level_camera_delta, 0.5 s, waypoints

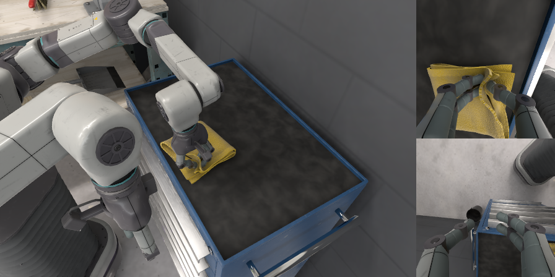R -99 473 199, 8 99 -11, -56 13 82, 38, tips 0 -28 145, 12 27 147, -12 27 147. L -14 617 476, 16 98 11, -81 20 -56, 3, tips 0 9 143, 12 -11 145, -12 -10 145. Camera 1605, 2 74 67, 100 -3 0

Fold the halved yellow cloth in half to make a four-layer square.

R500500500500500500501t500500500i500500500m500500500 L503469502500500500497t500488495i500510496m500510496
